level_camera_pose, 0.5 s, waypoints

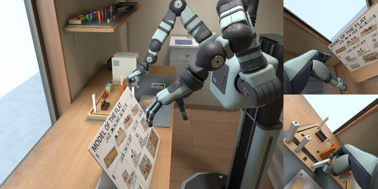R -54 573 1199, 0 100 0, -99 0 15, 12, tips 13 22 104, 13 56 105, 6 37 62, -8 34 55. L 67 353 541, 0 100 0, 99 0 11, 81, tips 13 10 103, 18 -89 104, 3 -89 105, -11 -90 102. Base. Camera 1458, -1 46 89, 100 1 0
R486643550500600500401500515012t500500500i500500500m500500500r500500500 L517588385500600500599500511081t500500500i500500500m500500500r500500500 B500500500

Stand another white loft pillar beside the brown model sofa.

R486644550500600500401500515004t499505500i500494500
